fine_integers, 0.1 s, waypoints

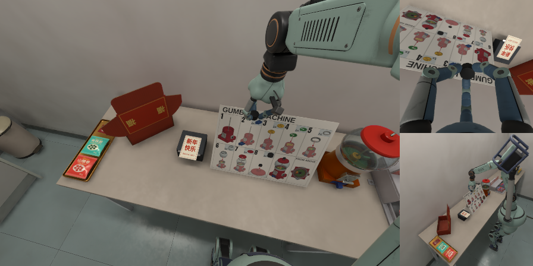R 433 129 315, 0 1 -100, 25 97 1, 23, tips 0 -18 145, 18 10 146, -18 10 145. Base. Camera 42 225 736, 55 12 -83, 22 -98 0
43299,12869,31542,3892,31141,92,2316,0,-1790,14546,1795,1020,14581,-1769,975,14533,0,0,0

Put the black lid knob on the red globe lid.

43476,10031,32430,3040,31217,-29,829,0,75,13579,-784,-337,12978,706,-193,13031,-21,0,3
